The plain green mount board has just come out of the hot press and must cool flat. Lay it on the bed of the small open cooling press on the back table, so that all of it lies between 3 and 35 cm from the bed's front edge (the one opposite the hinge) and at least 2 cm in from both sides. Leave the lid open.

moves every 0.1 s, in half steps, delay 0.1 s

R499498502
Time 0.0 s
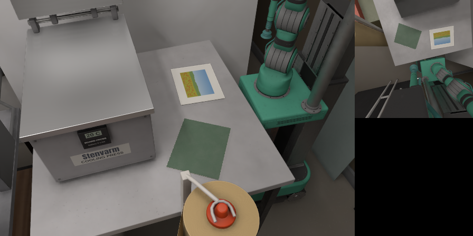C548 R559627448500600500480500598040e601604516

R495508504500496500500
R487524506499492502500
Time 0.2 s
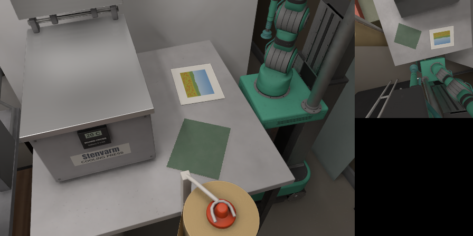C548 R559628448500600500479500598040e601604516

R478542509498486503500
R469558511496482502500
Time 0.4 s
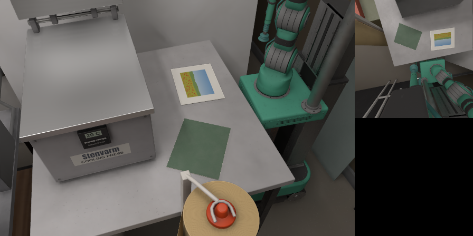C548 R558631448499600500475500597040e602604518

R464572513496480502500
R459582512497478505500
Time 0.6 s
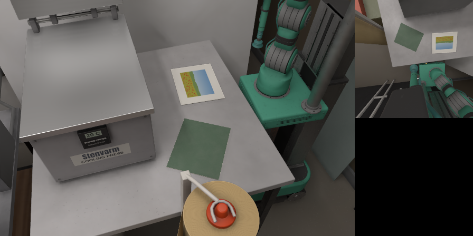C548 R554639450499600498468501595040e604604521

R457586513497476505500
R457588513494474506500
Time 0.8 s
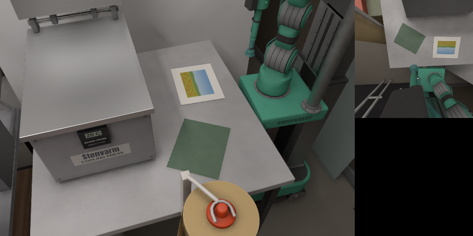C548 R549648451498600497460502592040e606604524

R457590513494472506500
R458588514496472507500
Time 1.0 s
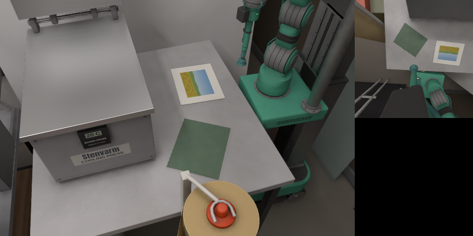C548 R545659452497600495451503587040e608605526

R459590512496470507500
R462590512496470507500
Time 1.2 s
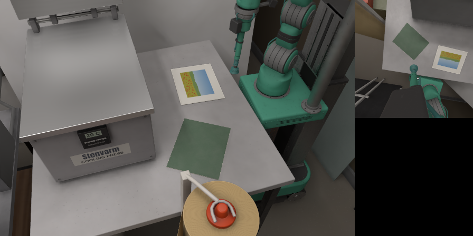C548 R540669453496600493441503581040e610605527

R462590512496470507500
R464592508496468507500
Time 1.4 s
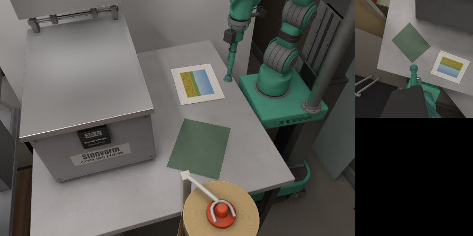C548 R536679455495599490432503573040e610606528

R464592508496470507500
R467594508494472506500
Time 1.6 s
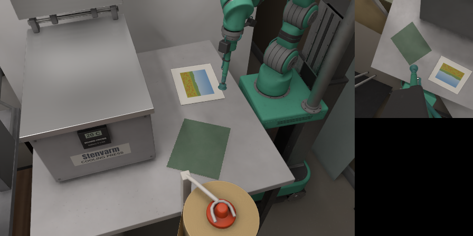C548 R532690455494599488423503564040e610606527

R468594506494472506500
R471594505496472507500
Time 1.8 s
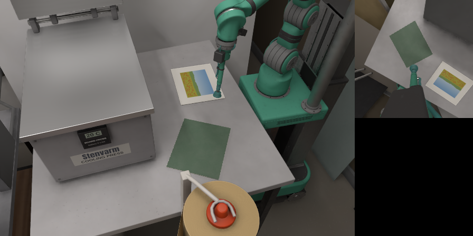C548 R528701456494599485417503555040e609607525

R475594503497474505500
R477596502497476505500
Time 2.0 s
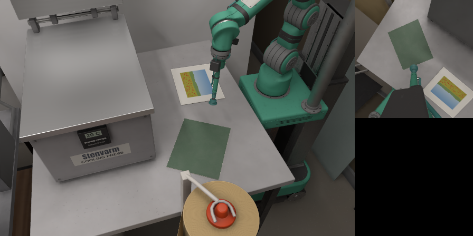C548 R525711456494598483411502546040e606607523

R480590502497480505500
R486578500497482505500
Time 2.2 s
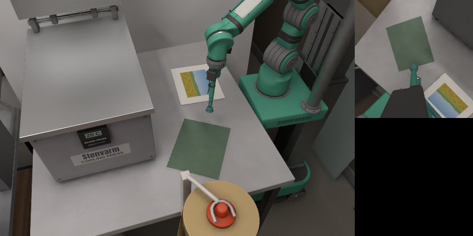C548 R523722456495598482408502538040e602608520

R492566497497486505500
R495552497498490503500
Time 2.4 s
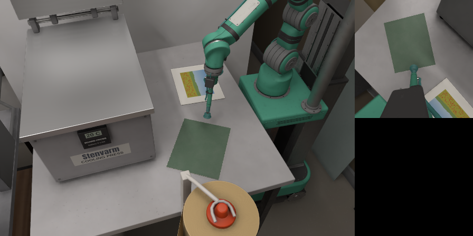C548 R522731456494598480405501532040e598609518

R497536498499494502500
R498526499
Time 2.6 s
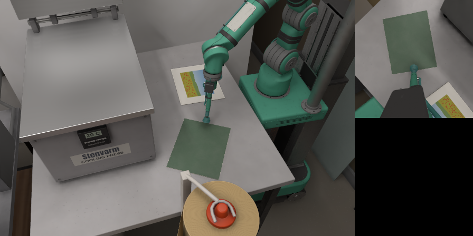C548 R521736456494598480404500529040e595610516

R498514499
hold
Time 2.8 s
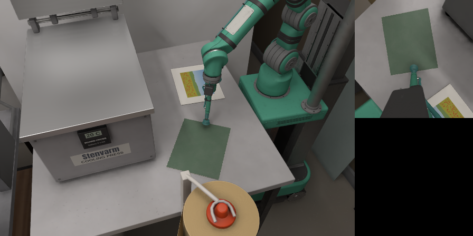C548 R521738456494598479404500528040e593611515

hold
hold
hold
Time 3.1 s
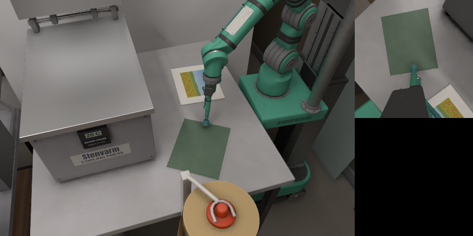C548 R521739456494598479404500528040e593611515

hold
R501498503
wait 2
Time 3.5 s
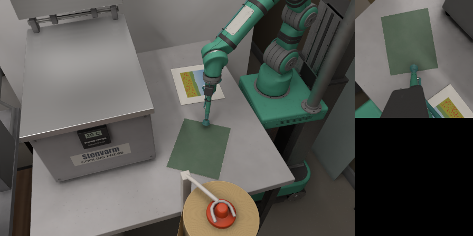C548 R521739456494598479404500528040e593611515

R500500500
R500512496
R499524490
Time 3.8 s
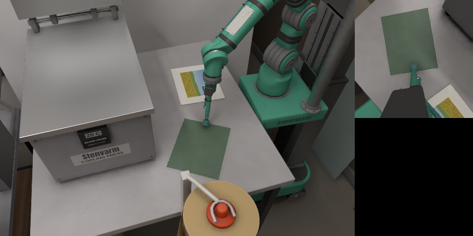C548 R521739456494598479404500528040e593611515

R497528489
R497524489
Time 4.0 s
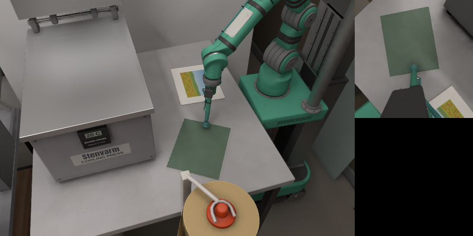C548 R521741455494598480404500528040e591611513

R498520492
R499518494500498500460
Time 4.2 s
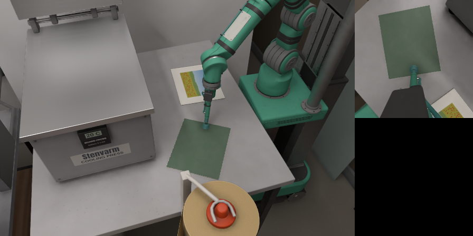C548 R520744453494598479404500528040e589612512

R501512498
R501508498
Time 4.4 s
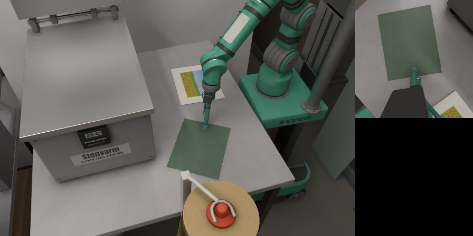C548 R520746452494598479404500528040e588612511

hold
hold
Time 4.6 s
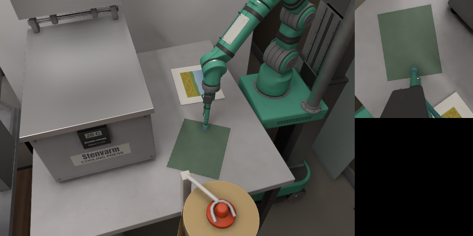C548 R520746452494598479404500528040e588613511

hold
hold
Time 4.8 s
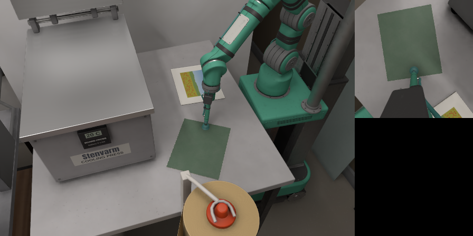C548 R520746452494598479404500528000e588613511

R500504500
hold
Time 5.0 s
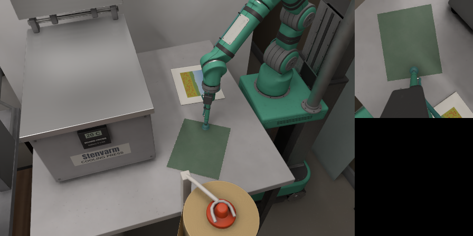C548 R520746452494598480404500528000e587613510

hold
R500500500
R500488500e500482500
R500470500e500464500
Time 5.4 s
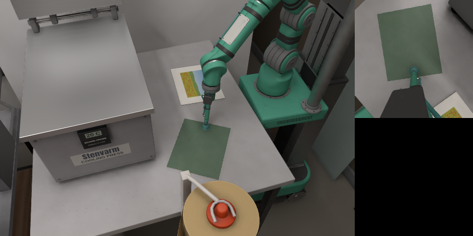C548 R520746452494598480404500528000e587613510

R498454499497500501500e503454502
R497446501e507452507
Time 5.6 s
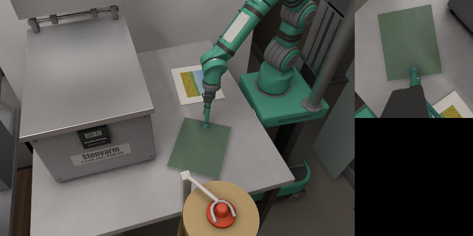C548 R520743452494598480404500528000e587609510

R497442501e509452508
R498452499e505454503
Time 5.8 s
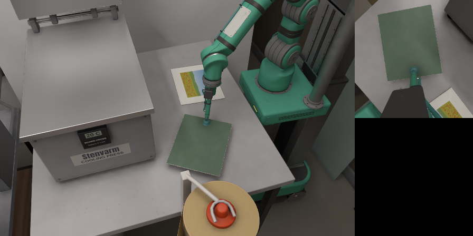C548 R520737452494598480404500528000e588604510

R500456500497500501500e502456501
R500460500e502456501
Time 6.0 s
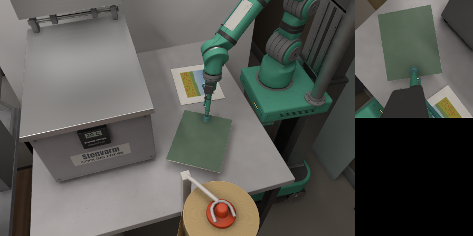C548 R520732452494598480404500528000e588599511

R497468501e497460498
R497484501e497476498
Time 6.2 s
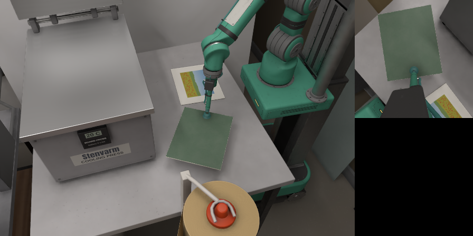C548 R520727452494598480404500528000e588594511

hold
R500498500494500501500
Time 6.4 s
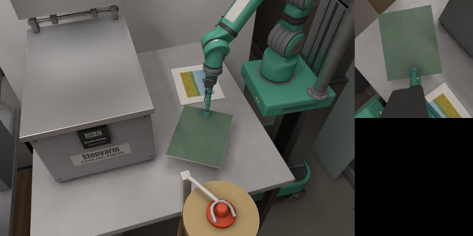C548 R520725452494598480404500528000e587591510

hold
R498496499497500501500
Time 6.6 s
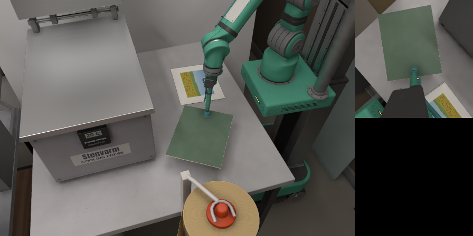C548 R520725452494598479404500528000e587591510

hold
R502486501
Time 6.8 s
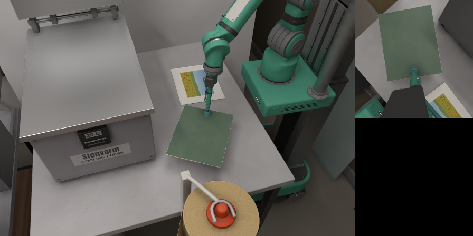C548 R520725452494598479404500528000e587591511

R510470504
R516450508
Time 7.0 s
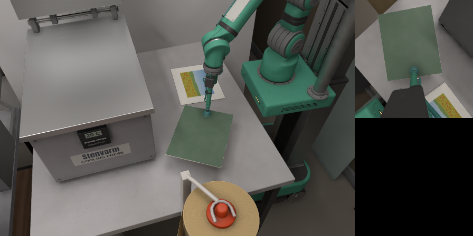C548 R521724452494598479404500528000e588590511

R521432508
R523418512
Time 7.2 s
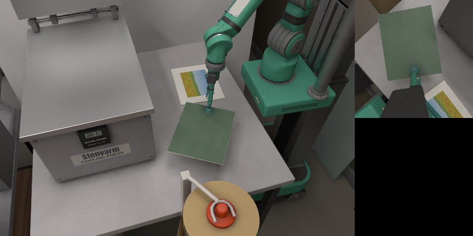C548 R523719453494597479404500528000e592589514

R525408513
R524402515
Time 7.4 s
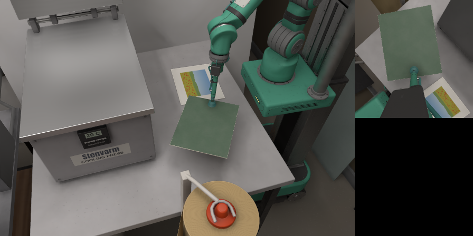C548 R525710454493597479404499528000e599587518

R519400514
R512400515
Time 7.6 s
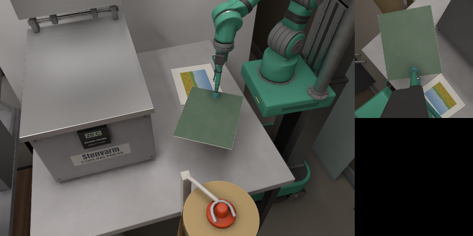C548 R528699456493597478404499528000e606586523

R506398513498502499500
R495398511498508499500
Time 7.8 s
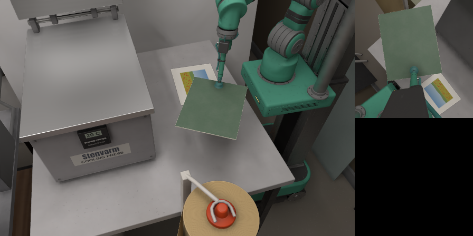C548 R530688458493597478404500528000e611586526

R485400509498514499500
R468406506498518499500
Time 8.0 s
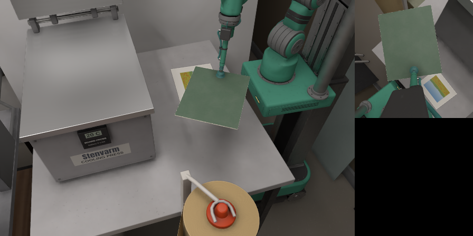C548 R530677459493597479405500530000e614585528

R450414501498522499500
R429430496500526500500
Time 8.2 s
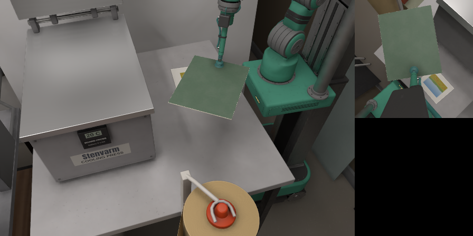C548 R527666460492597479407500537000e613585528

R413448492499530502500
R403466489496532502500
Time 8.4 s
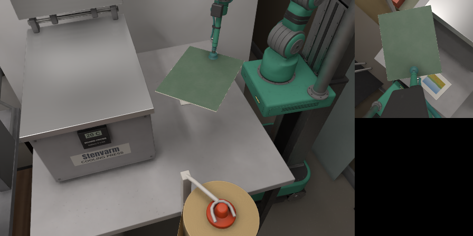C548 R520658460491598481411501546000e609584525

R400480487496532502500
R397494487498532503500
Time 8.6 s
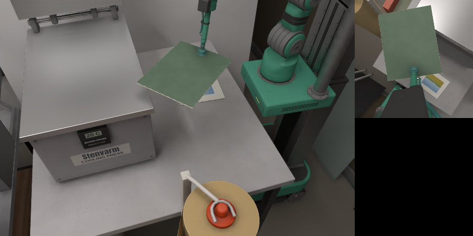C548 R510654459489598482418501557000e601584520

R395502486498534503500
R397508487498534503500
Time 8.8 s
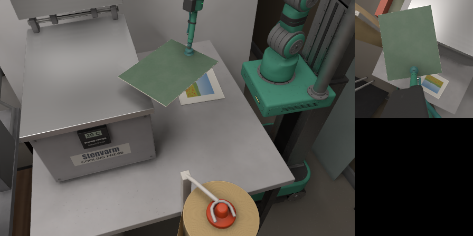C548 R499653457487598484425501566000e593584516

R397512487498534503500
R397516487498532503500
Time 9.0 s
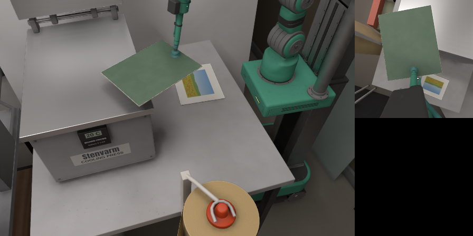C548 R487654456485598486435501576000e583586511

R399518488498530503500
R399522491497530505500
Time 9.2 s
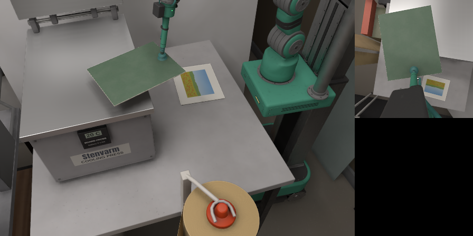C548 R476656454483598488445501584000e574589507

R399524491499528506500
R405522490500524504500
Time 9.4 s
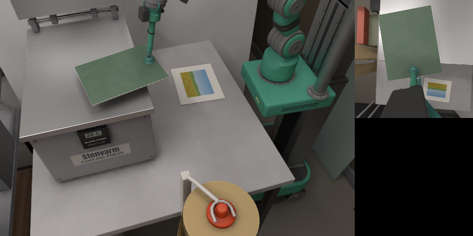C548 R465658453482598490455501590000e565594503

R412522490498520503500
R424522493498514503500
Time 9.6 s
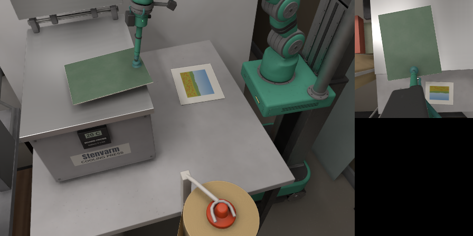C548 R455661452481598492464500593000e555599499

R438518494500508504500
R452516494
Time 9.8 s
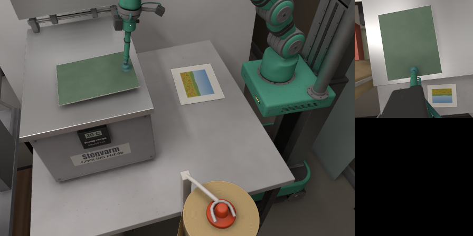C548 R446664451480598493470501595000e547605496

R462514493
R475514494
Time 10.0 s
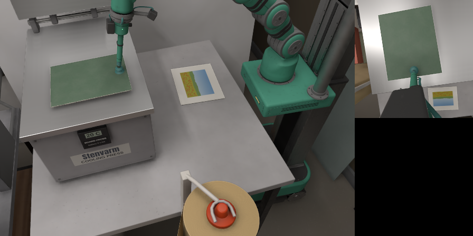C548 R441666451480598494471500596000e542610494

R486514496
R492512497
